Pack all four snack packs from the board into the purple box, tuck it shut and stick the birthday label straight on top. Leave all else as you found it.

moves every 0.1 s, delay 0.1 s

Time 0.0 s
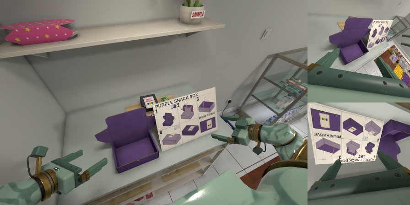C545 R572630337442556559435512425110e595604232 L444619298543555572590475465110e432619193 E476545

hold
R498499501
R492497503501499502500
R481494507501496505500
R468491512502493507500
R454485516503491510500
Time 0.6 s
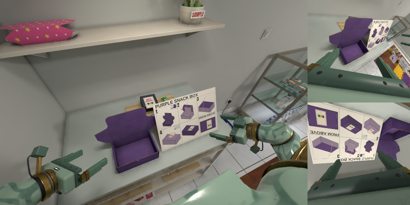C545 R568629338439553558436511424110e595605234 L444619298543555572590475465110e432619194 E476545

R444479517504489513500
R434472516504486514500e492510535
R427464513504483515500e492508541
R421457509505480516500e490507547
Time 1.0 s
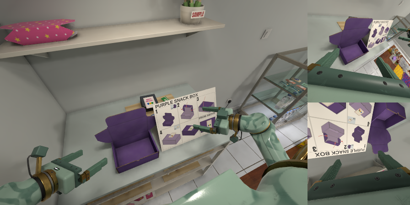C545 R546621345422539550448505415110e592609246 L444619298542555572591475465110e432619193 E476545

R419451503505478516500e487504551
R421448496504477515500e486500554
R423444487504474513500e486494557
R430445479504474510500e486489558
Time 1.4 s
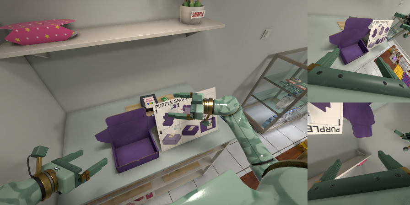C545 R512601347405517524476502403110e587611267 L444619298542555572591475465110e432619193 E476545

R438448473503474507500e486483556
R445452468502474505500e487477555
R455459466502475502500e489472551
R465467466501477498500e491469547
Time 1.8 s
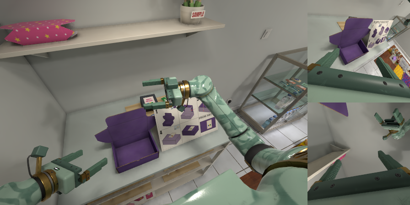C545 R485580337401507487513506401110e581604291 L444619298542555572591475465110e432619193 E476545

R474473467501480495500e493465543
R481478470501482494500e495463538
R487484475500485493500e497462533
R492489480499488491500e499462527
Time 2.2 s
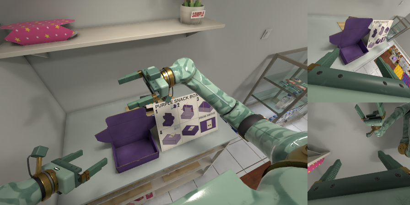C545 R473568323410513459542506410110e578590309 L444619298542555572591475465110e432619193 E476545

R496492485499490490500e501464522
R500494490499492491500e501466518
R502496493499495492500e502470514
R503497496500497493500e503474510
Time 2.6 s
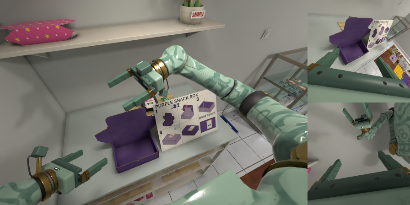C545 R471565317419523445556498417110e578575319 L444619298543555572591475465110e432619193 E476545

R503498498500498494500e502479507
R502498499499498495500e502484505
R502499499499499497500
R501500500500500498500
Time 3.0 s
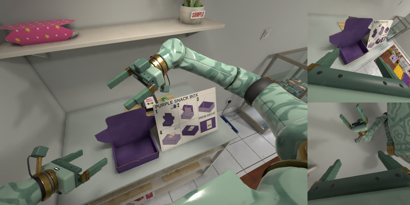C545 R472564316424530442558491419110e579566323 L444619298543555572590475465110e432619193 E476545

hold
hold
hold
R501501500501500499500
R505508502503499495500
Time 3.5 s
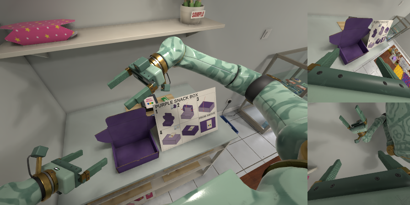C545 R472564316424531442558490419110e579565323 L444619298543555572590475465110e432619193 E476545

R513519507506499488500
R523531514509500480500
R536540523511502472500
R551545533513506465500
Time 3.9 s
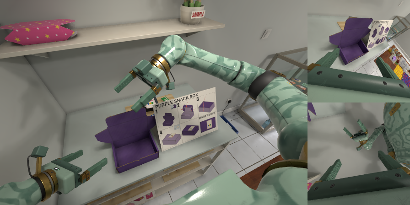C545 R477571319431547445557487418110e581561323 L444619298543555572590475465110e432619193 E476545

R567542542514510459500
R582536549514515455500
R592524550513521455500
R598511546512526456500
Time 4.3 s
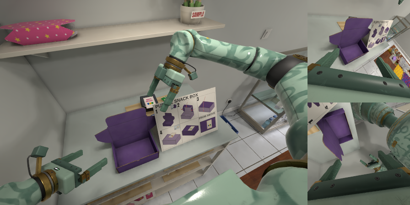C545 R504589336463586465533477409110e588548322 L444619298543555572590475465110e432619193 E476545

R597500538511529459500
R590493529509531464500
R578489519508529470500
R562488511507525476500
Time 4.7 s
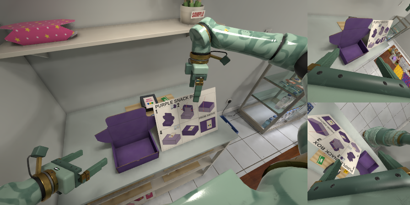C545 R544591352507598484481485403110e597539316 L444619298543555572590475465110e432619193 E476545

R545490505505519483500
R527494502503512489500
R512497501
R502499500501501498500
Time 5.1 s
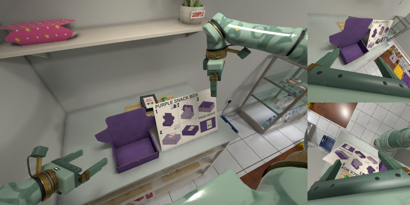C545 R564587355527595486452501412110e602535313 L444619298543555572590475465110e432619193 E476545

hold
R500500499500500500500
R500499500
B499499502
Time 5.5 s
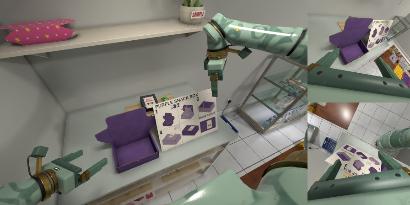C545 R565587354529595486451502413110e602535313 L444619298543555572590475465110e432619193 E476545

B498496506
R500500499 B497492512
B495488517
B494485523
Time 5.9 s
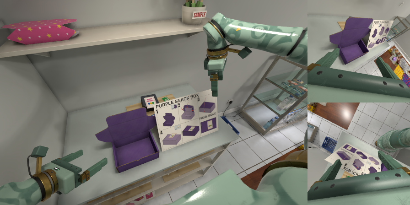C545 R565587355529595486451502413110e602535313 L444619298543555572590475465110e432619194 E476545

B493481528
B491478532
B490475537
B489472542
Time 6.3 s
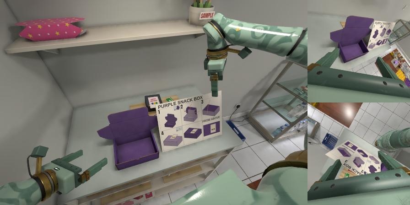C545 R565587355529595486451502413110e602535313 L444619298543555572590475465110e432619193 E476545

B488469546
B487466549
B486465552
B485462556
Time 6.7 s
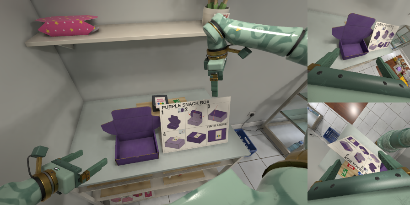C545 R565587355529595486451502413110e602535313 L444619298543555572590475465110e432619194 E476545

B485461558
B485460559
B485459560
B485458562
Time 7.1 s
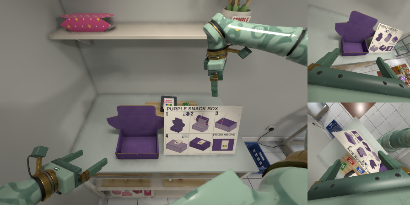C545 R565587355528595486451502413110e602535313 L444619298543555572590475465110e432619194 E476545

B485458561
B484458560
B484458561
B485460559
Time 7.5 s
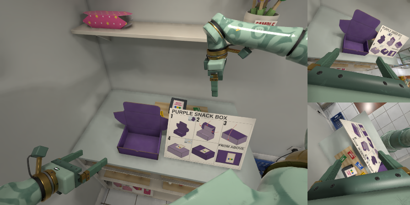C545 R565587355529595486451502413110e602535313 L444619298543555572590475465110e432619193 E476545

B485461558
B486463555
B487464553
B487466550
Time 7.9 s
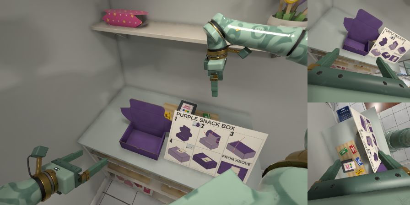C545 R565587355529595486451502413110e602535313 L444619298543555572591475465110e432619193 E476545

B487468546
B489472541
B490475538
B491478533
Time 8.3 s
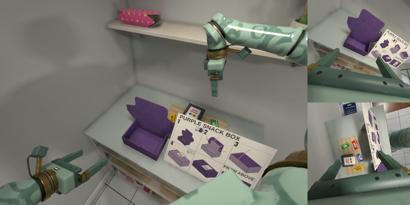C545 R565587355528595486451502413110e601535313 L444619298542555572591475465110e431619194 E476545

B492481528
B494484523
B495487518
B497492512
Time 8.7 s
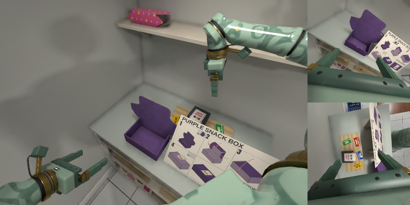C545 R565587355528595486451502413110e602535313 L444619298543555572591475465110e431619193 E476545

B498496507
hold
hold
hold
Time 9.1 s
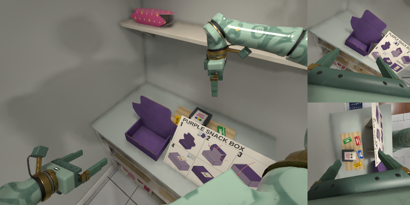C545 R565587355529595486451502413110e602535313 L444619298543555572591475465110e432619193 E476545

hold
hold
R500503500e500503500 L500503500e487501497
R500510499e500510500 L500510499e474505494
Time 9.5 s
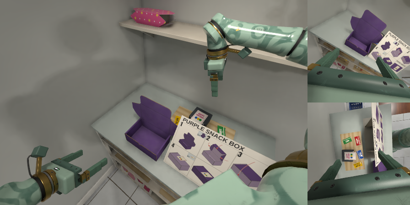C545 R565587355528595486451502413110e602535313 L444619298543555572590475465110e432619193 E476545

R499518499e500517501 L500518499e469511493
R499524500e500522501 L500524500e472514494
R500527501e500524501 L500527500e476514494
R501524500e500522501 L500525499e481515496
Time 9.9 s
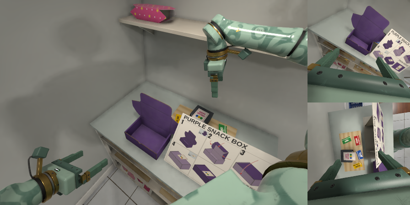C545 R565588354529595486451502413110e602535312 L444620297542555572591476466110e421617191 E476545

R501522499e501521501 L501522499e485516498
R500521499e501522501 L500521499e486516500
R500521500e500522501 L500521500e487516500
R500519500e500521501 L500520500e488516500
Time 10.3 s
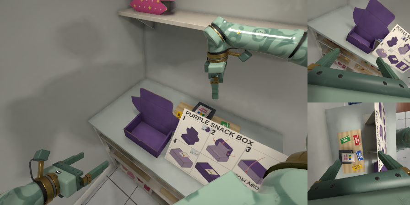C545 R565589353529595486451502413110e603535312 L445621296542555572591476466110e414614188 E476545

R500519500e500521501 L500519499e487516501
R500517499e501521501 L500517499e486516502
R500512499e501517501 L500512499e485513503
Le488504503
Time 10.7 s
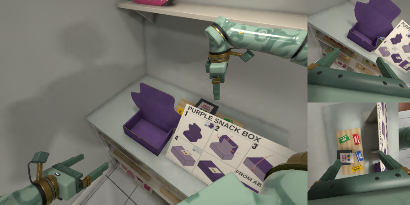C545 R566588352528595486451502413110e604535311 L445620295542555572591476466110e409612187 E476545

hold
hold
hold
hold
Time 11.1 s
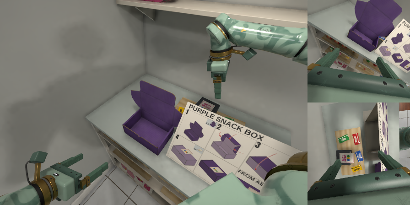C545 R566586351528595486451502413110e604535310 L445618294542555572591476465110e406611187 E476545

R510520497500499500492
R520539494499499500484
R526548492499499500500
R526547493500498500493
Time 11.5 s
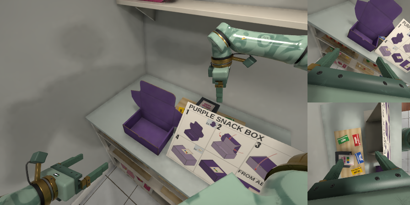C545 R570595350529595485452501412094e607538308 L445619294542555572591476465110e407611187 E476545

R525548492500498499500
R524547492500498499492
R524547492
R525547493499498500492
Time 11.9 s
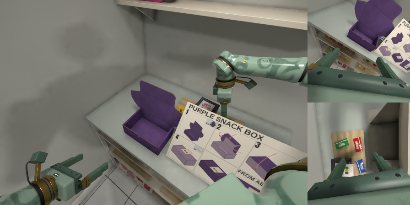C545 R581615347530594485454501411079e611544303 L445619294542555572591476465110e406611187 E476545

R525547493
R523544493500498500500
R514527496
R505509498
